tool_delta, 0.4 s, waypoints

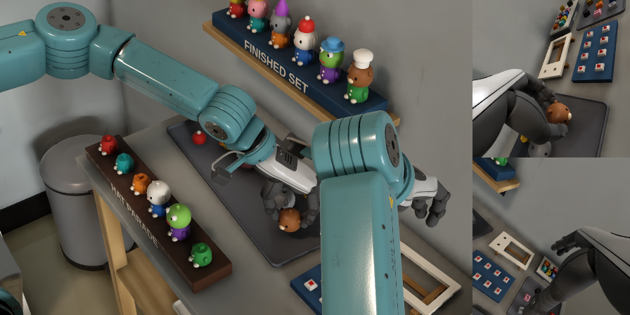R 187 582 518, 0 100 0, 82 0 57, 96, tips 15 -12 123, 21 106 124, 4 106 125. L 89 780 733, 1 100 0, -99 0 12, 32, tips 15 -22 124, 24 -69 125, 6 -69 125. Base. Camera 832, 0 66 75, 100 0 0

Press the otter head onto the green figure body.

R500500500 L547569462500500513484t504463485i497520493m499518492
